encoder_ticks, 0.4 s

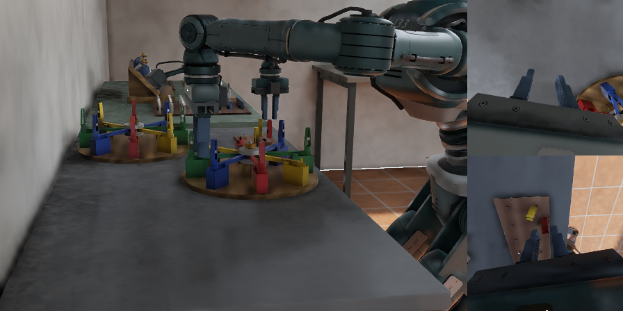R joints 81 86 -90 91 -91 82 -106, 389 -528 81, 0 0 -100, -93 -37 0, 23. L joints 98 51 -94 85 -86 92 -131, 520 303 171, 1 0 -100, 24 -97 0, 40. Torso joints 366. Base. Camera 406 1376 427, 5 -97 -24, -100 -5 0
2969,3024,1028,3088,1012,2977,839,23,3159,2623,973,3017,1074,3091,552,40,366,0,0,2048

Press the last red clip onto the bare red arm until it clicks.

2917,3009,1003,3069,1007,2895,880,20,3159,2623,973,3017,1074,3091,552,40,366,0,0,2048
